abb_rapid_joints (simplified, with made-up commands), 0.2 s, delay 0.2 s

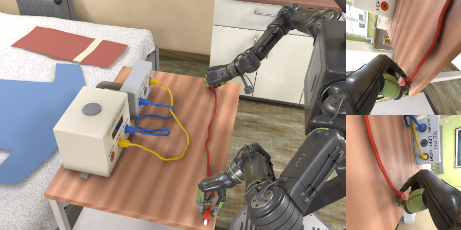R joints 47 64 -83 127 5 -70 44, 426 -288 859, 25 -50 -83, 90 44 1, 4, tips 15 33 124, 17 62 125, 7 43 70, -10 40 62, -21 39 56. L joints 69 64 -117 137 6 -95 77, 336 324 859, 2 55 -83, -100 3 -1, 5, tips 15 -31 124, 16 -60 125, 7 -43 71, -10 -40 63, -21 -39 57. Torso joints 456. Base. Camera 282 970 1809, 18 -73 -66, -97 -25 0
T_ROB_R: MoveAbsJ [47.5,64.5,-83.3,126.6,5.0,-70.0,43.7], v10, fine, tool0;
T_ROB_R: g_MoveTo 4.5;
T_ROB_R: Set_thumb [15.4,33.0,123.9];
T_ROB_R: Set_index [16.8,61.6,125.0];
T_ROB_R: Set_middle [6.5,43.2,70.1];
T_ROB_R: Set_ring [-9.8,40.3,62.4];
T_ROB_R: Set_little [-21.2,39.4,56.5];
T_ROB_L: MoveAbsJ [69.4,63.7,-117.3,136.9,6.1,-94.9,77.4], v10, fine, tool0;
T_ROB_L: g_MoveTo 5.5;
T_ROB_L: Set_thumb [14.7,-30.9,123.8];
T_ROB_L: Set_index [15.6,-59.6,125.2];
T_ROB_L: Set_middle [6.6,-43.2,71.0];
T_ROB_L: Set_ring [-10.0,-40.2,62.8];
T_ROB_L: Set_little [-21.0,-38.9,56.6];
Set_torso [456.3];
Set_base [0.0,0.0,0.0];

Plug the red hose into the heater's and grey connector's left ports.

T_ROB_R: MoveAbsJ [50.6,66.4,-80.8,130.9,10.5,-72.9,40.6], v150, fine, tool0;
T_ROB_R: g_MoveTo 0.0;
T_ROB_R: Set_thumb [18.2,55.7,115.4];
T_ROB_R: Set_index [19.5,40.4,116.5];
T_ROB_R: Set_middle [6.6,43.3,66.0];
T_ROB_R: Set_ring [-9.8,40.3,58.4];
T_ROB_R: Set_little [-20.9,39.9,53.2];
T_ROB_L: MoveAbsJ [72.9,66.4,-114.2,141.7,10.6,-97.2,73.7], v150, fine, tool0;
T_ROB_L: g_MoveTo 0.0;
T_ROB_L: Set_thumb [17.7,-54.9,114.8];
T_ROB_L: Set_index [19.9,-35.7,115.3];
T_ROB_L: Set_middle [6.6,-43.2,66.0];
T_ROB_L: Set_ring [-9.9,-41.2,58.0];
T_ROB_L: Set_little [-20.7,-39.7,52.7];
Set_base [0.2,0.0,0.0];
